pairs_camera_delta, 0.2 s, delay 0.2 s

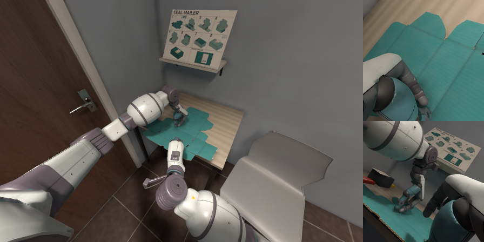R -22 146 627, 8 15 99, 11 -98 14, 33, tips 20 22 153, 22 96 155, 9 54 93. L -29 25 867, -30 82 49, -78 8 -62, 0, tips 22 -44 153, 24 -72 154, 8 -55 93. Base. Head 18 44. Camera 1424, 0 -72 -69

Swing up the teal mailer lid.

R: position x=+61 y=+11 z=-41 rotation rx=-7.0 ry=-0.3 rz=+5.3 grip=+2 thumb thumb_x=+1 thumb_y=-2 thumb_z=+1 index index_x=+0 index_y=-1 index_z=+0 middle middle_x=+0 middle_y=+0 middle_z=+0 | L: position x=-2 y=+8 z=+8 rotation rx=-0.1 ry=-0.5 rz=+0.3 grip=+12 thumb thumb_x=+0 thumb_y=+0 thumb_z=+0 index index_x=-4 index_y=-26 index_z=+4 middle middle_x=+0 middle_y=+0 middle_z=+0
